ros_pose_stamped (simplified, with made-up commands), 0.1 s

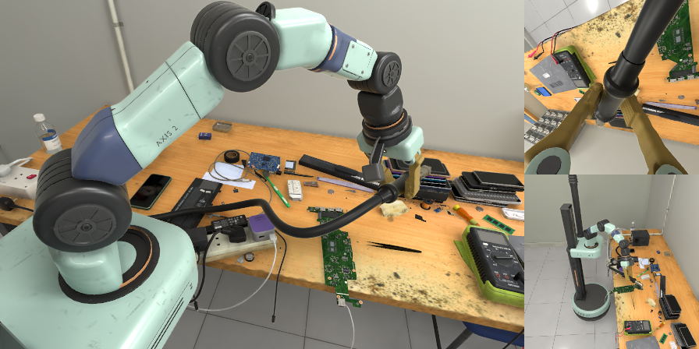R 371 -348 205, 19 -41 -89, 48 83 -28, 25. Camera -101 -249 539, 75 25 -61, 34 -94 4
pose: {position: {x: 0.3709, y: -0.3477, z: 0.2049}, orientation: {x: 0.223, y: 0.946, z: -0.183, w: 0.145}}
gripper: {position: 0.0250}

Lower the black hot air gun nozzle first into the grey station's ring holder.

pose: {position: {x: 0.3813, y: -0.3260, z: 0.2189}, orientation: {x: 0.140, y: 0.964, z: -0.191, w: 0.125}}
gripper: {position: 0.0000}
